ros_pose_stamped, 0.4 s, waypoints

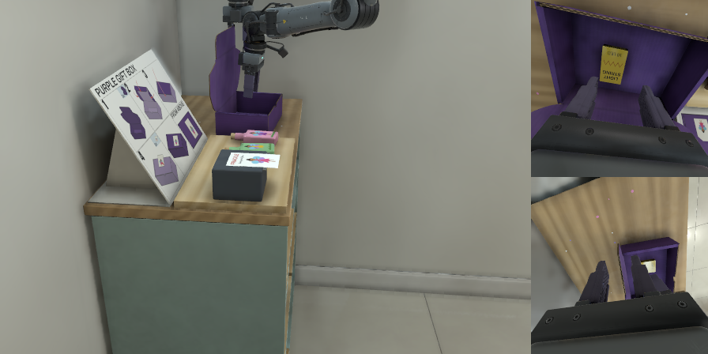R 602 -65 225, 0 0 -100, -98 -21 0, 36. L 497 67 111, 10 2 -99, -21 98 0, 63. Base. Camera -179 1496 542, 36 -83 -42, -92 -40 1
right_pose: {position: {x: 0.6022, y: -0.0648, z: 0.2253}, orientation: {x: 0.779, y: -0.627, z: 0.001, w: 0.001}}
right_gripper: {position: 0.0361}
left_pose: {position: {x: 0.4965, y: 0.0669, z: 0.1111}, orientation: {x: -0.105, y: 0.993, z: 0.004, w: 0.050}}
left_gripper: {position: 0.0632}
base: {forward: 0.0000, left: 0.0000, turn_left: 0.000}

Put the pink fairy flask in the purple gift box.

right_pose: {position: {x: 0.6014, y: -0.0637, z: 0.2247}, orientation: {x: 0.778, y: -0.628, z: 0.002, w: 0.001}}
right_gripper: {position: 0.0351}
left_pose: {position: {x: 0.4475, y: 0.1450, z: 0.1196}, orientation: {x: -0.107, y: 0.993, z: 0.006, w: 0.046}}
left_gripper: {position: 0.0672}
base: {forward: -0.0002, left: 0.0004, turn_left: 0.000}
